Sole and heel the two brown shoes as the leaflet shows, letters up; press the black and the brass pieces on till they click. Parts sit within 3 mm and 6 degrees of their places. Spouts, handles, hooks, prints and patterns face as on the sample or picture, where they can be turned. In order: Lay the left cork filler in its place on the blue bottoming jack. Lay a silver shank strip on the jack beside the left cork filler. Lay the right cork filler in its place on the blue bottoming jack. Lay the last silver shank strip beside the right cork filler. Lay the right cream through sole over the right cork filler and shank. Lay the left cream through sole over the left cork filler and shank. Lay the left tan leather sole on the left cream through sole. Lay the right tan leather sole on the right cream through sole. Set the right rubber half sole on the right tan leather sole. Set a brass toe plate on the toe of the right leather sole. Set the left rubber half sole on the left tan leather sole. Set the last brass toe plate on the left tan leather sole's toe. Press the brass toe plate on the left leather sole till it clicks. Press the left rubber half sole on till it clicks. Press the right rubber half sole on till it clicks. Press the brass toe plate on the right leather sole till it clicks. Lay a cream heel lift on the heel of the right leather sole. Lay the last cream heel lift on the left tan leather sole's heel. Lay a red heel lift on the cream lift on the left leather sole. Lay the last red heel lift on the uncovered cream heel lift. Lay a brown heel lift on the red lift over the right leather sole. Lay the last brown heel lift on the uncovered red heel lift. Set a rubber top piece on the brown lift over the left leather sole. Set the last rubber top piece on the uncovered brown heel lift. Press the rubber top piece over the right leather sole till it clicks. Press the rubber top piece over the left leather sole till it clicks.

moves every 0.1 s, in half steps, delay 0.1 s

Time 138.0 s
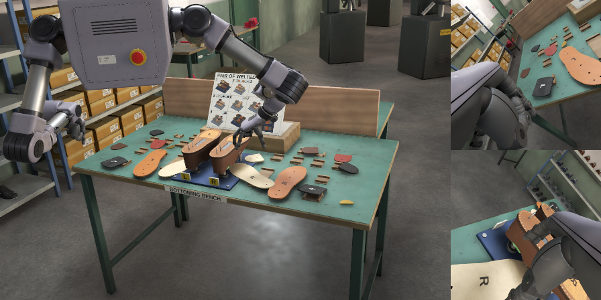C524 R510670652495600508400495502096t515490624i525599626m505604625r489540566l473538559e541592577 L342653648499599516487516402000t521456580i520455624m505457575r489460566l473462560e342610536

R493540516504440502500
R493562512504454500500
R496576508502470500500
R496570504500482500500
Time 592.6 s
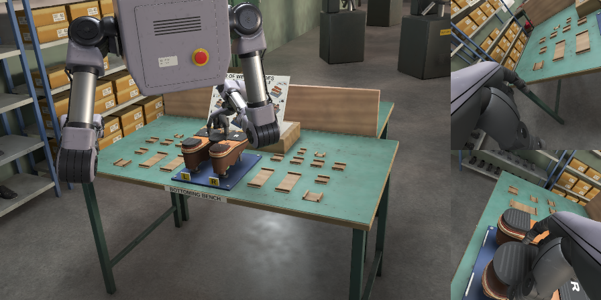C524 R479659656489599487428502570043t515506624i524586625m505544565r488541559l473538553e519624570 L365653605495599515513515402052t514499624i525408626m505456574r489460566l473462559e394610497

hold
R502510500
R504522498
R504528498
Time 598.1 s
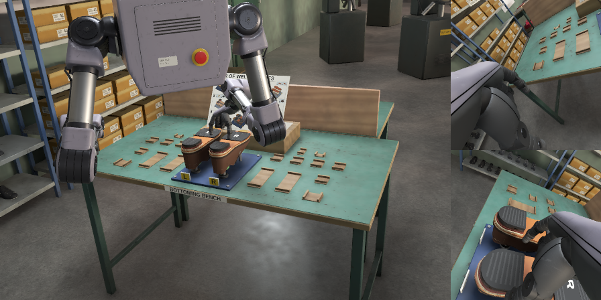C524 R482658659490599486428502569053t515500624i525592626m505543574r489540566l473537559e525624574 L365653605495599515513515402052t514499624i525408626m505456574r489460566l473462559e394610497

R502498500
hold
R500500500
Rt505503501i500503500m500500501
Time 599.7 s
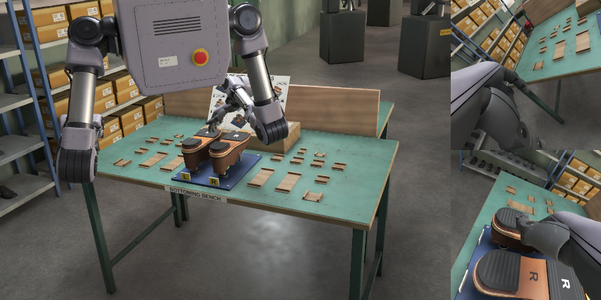C524 R483656660490598486428502569000t552584586i524591628m505581622r485594620l461598601e526623575 L365653605495599515513515402052t514499624i525408626m505456574r489460566l473462559e394610497

Rt479475494m500492478l504475461
Rt489488497m500498493
Rt497498498i500497499m500500495l500500495
R498500498502498500500t499499498i500494498
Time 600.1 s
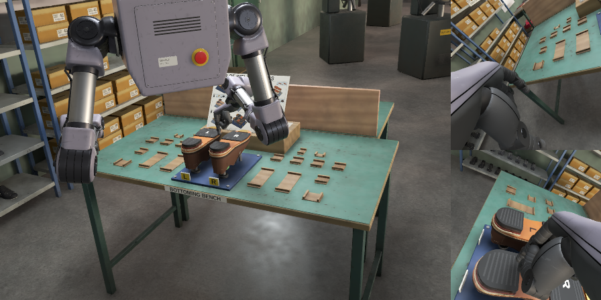C524 R483656660490598486428502569000t522546583i521553626m505543578r489540567l473537561e526623575 L365653605495599515513515402052t514499624i525408626m505456574r489460566l473462559e394610497

R496502496508492502500
R494506492514486505500t499499498
R495510488518480507500
R493512486524476509500
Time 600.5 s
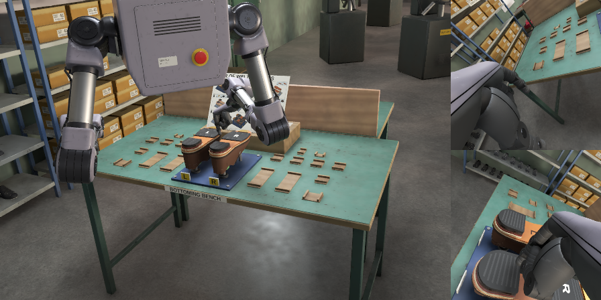C524 R482657659489599491424497565000t521545581i520547625m505544574r489540566l473537560e527623573 L365653605495599515513515402052t514499624i525408626m505456574r489460566l473462559e394610497

R493514484525472513500
R493514484523474513500
R495512488522478511500
R494508492516484509500
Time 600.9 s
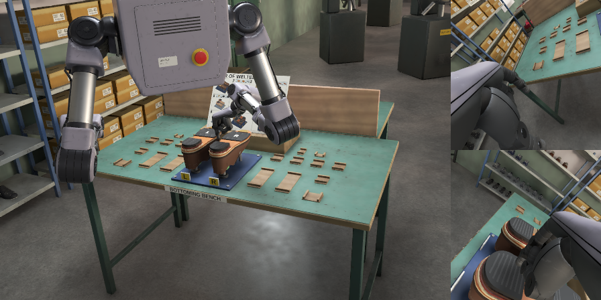C524 R480660656480598507413479545000t521544580i520547624m505544574r489540566l473537560e536620567 L365653605495599515513515402052t514499624i525408626m505456574r489460566l473462559e394610497

hold
R500502500500498502500
hold
R500500500
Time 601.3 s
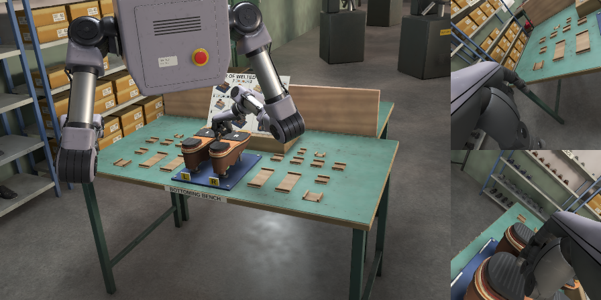C524 R479661656477597511412474539000t521544580i520547624m505544574r489540566l473537560e538619567 L365653605495599515513515402052t514499624i525408626m505456574r489460566l473462559e394610497

R500506500
R498518500
R498524500
R500522500
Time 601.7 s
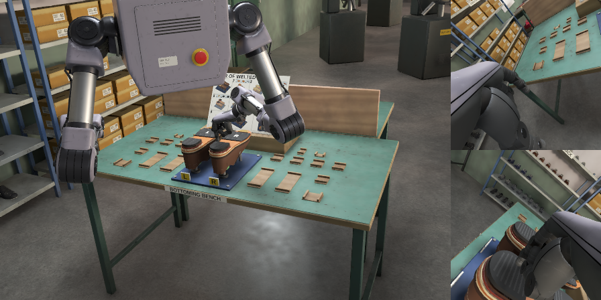C524 R479662656477597510412475539000t521544580i520547624m505544574r489540566l473537560e537619567 L365653605495599515513515402052t514499624i525408626m505456574r489460566l473462559e394610497

R502518500
R500512500
R500510500
R500514498i500499500
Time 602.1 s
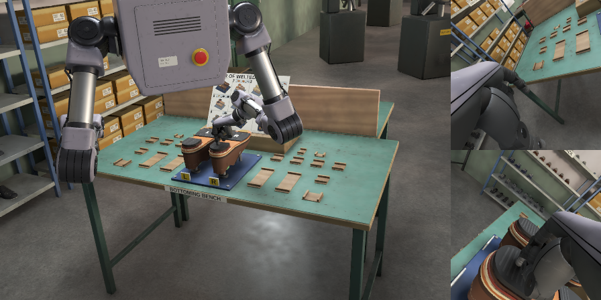C524 R479666656476597510412474540000t521544580i520546624m505544574r489540566l473537560e536620567 L365653605495599515513515402052t514499624i525408626m505456574r489460566l473462559e394610497

R502516498i500499500
R502520498
R502524498i500503501
R504530498i500503501
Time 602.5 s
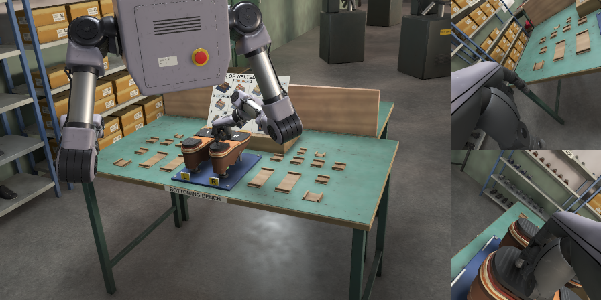C524 R478666656476596511412473539000t521544580i520544624m505544574r489540566l473537560e536619567 L365653605495599515513515402052t514499624i525408626m505456574r489460566l473462559e394609497

R504534496i500503501
R504538496i500506502
R504540496i501507502
R504540496500500496500i501506502
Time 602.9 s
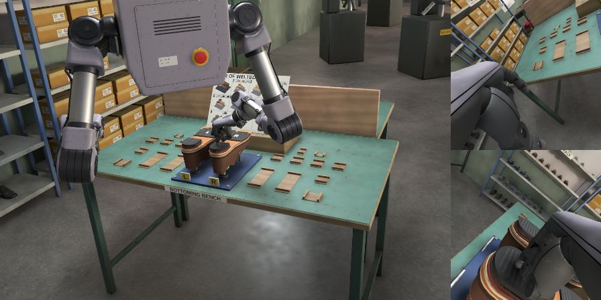C524 R478667656475596511412473539000t521543581i520543623m505544574r489540566l473537560e536619567 L365653605495599515513515402052t514499624i525408626m505456574r489460566l473462559e394609497

Ri501507503
hold
Ri501508503
R504534496i501509503
R504524496
R504510498i501507503
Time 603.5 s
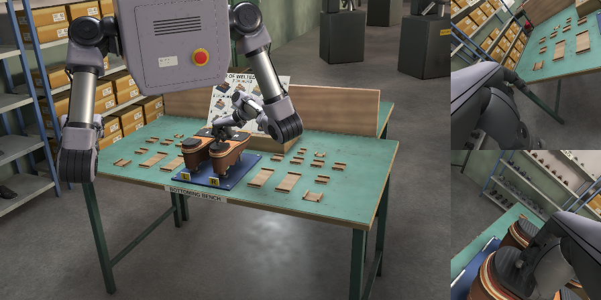C524 R478667656475596510412473539000t521543580i520544623m505544574r489540566l473537560e536619567 L365653605495599515513515402052t514499624i525408626m505456574r489460566l473462559e394610497

R502492500i501508503
R502474504
R504456508i500502501
R506456510i500496499
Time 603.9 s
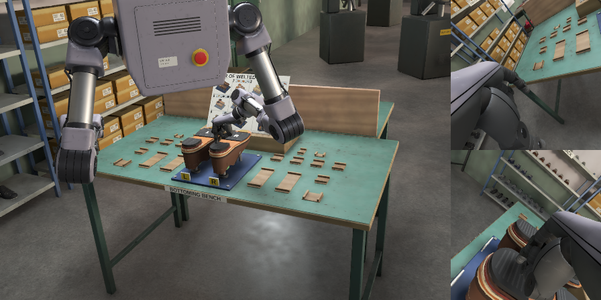C524 R479661657476597511412474539000t521544580i521552626m505544574r489540566l473537560e538619568 L365653605495599515513515402052t514499624i525408626m505456574r489460566l473462559e394610497

R504466508
R502478506i500496499
hold
R500498500
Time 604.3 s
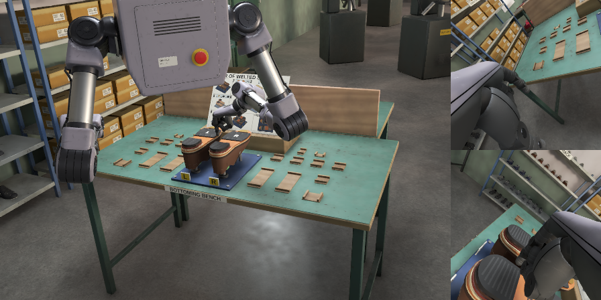C524 R480656658477597511412474539000t521544580i520548625m505544574r489540566l473537560e541618570 L365653605495599515513515402052t514499624i525408626m505456574r489460566l473462559e394610497

hold
hold
R484502509500494500500
R463504518500488500500
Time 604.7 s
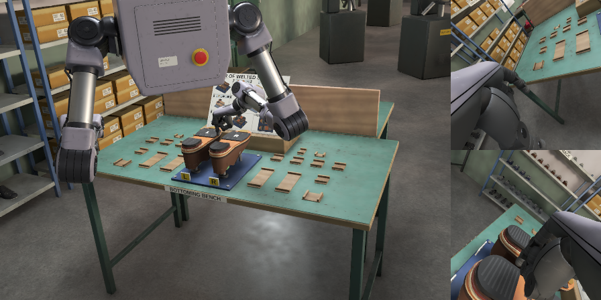C524 R479656658476597510411474538000t521544580i520546624m505544574r489540566l473537560e539619571 L365653604495599515513515402052t514499624i525408626m505456574r489460566l473462559e394610497

R439504527500482500500
R420506533500476500500
R406508542500470500500
R402510544500468500500
